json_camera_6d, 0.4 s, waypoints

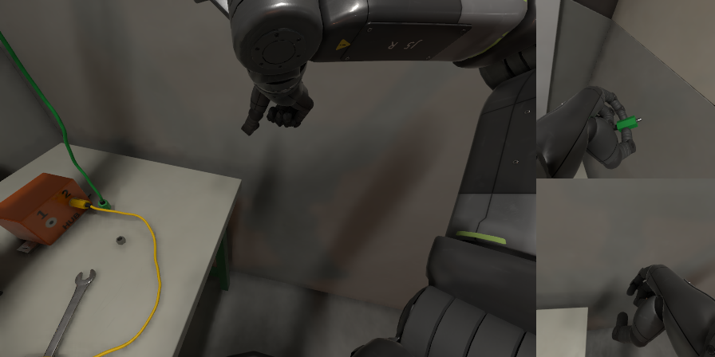R -11 -96 383, -34 52 78, 60 -52 61, 18, tips 17 24 106, 17 70 108, 6 44 74, -10 40 66, -22 39 59. L -243 -387 117, 36 -24 90, 89 38 -26, 3, tips 17 -34 106, 20 -58 107, 7 -45 62, -10 -43 56, -22 -42 51. Base. Head -33 36. Camera 430, 10 -70 -70
{"right": {"position": [-0.011, -0.096, 0.383], "rotation": [-0.722, -0.679, 0.132, 0.601, -0.521, 0.606], "gripper": 0.018, "thumb": [0.017, 0.024, 0.106], "index": [0.017, 0.070, 0.108], "middle": [0.006, 0.044, 0.074], "ring": [-0.010, 0.040, 0.066], "little": [-0.022, 0.039, 0.059]}, "left": {"position": [-0.243, -0.387, 0.117], "rotation": [0.282, -0.894, -0.348, 0.888, 0.381, -0.258], "gripper": 0.003, "thumb": [0.017, -0.034, 0.106], "index": [0.020, -0.058, 0.107], "middle": [0.007, -0.045, 0.062], "ring": [-0.010, -0.043, 0.056], "little": [-0.022, -0.042, 0.051]}, "base": [0.000, 0.000, 0.000], "head": [-0.577, 0.627]}

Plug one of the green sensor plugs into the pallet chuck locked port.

{"right": {"position": [-0.011, -0.096, 0.383], "rotation": [-0.722, -0.679, 0.132, 0.600, -0.520, 0.607], "gripper": 0.018, "thumb": [0.017, 0.023, 0.106], "index": [0.017, 0.069, 0.108], "middle": [0.006, 0.044, 0.074], "ring": [-0.010, 0.040, 0.066], "little": [-0.021, 0.040, 0.059]}, "left": {"position": [-0.223, -0.437, 0.142], "rotation": [0.230, -0.859, -0.457, 0.901, 0.365, -0.233], "gripper": 0.000, "thumb": [0.019, -0.047, 0.098], "index": [0.021, -0.044, 0.099], "middle": [0.007, -0.045, 0.063], "ring": [-0.010, -0.043, 0.056], "little": [-0.021, -0.041, 0.051]}, "base": [0.000, 0.000, 0.000], "head": [-0.574, 0.627]}
